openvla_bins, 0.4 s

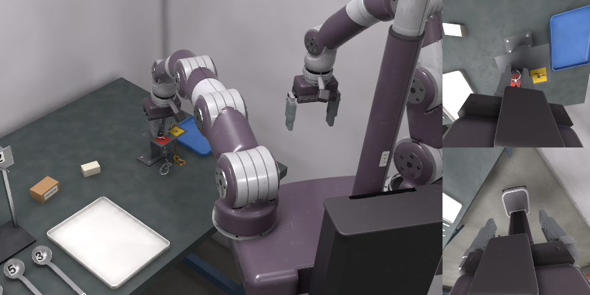R 217 -64 1510, -4 79 61, 97 -11 20, 94. L -180 -49 1804, -14 69 71, 90 -20 38, 23. Camera 2065, 4 -79 -61

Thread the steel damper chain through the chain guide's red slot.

128 128 128 128 128 128 255 129 128 128 128 128 128 95
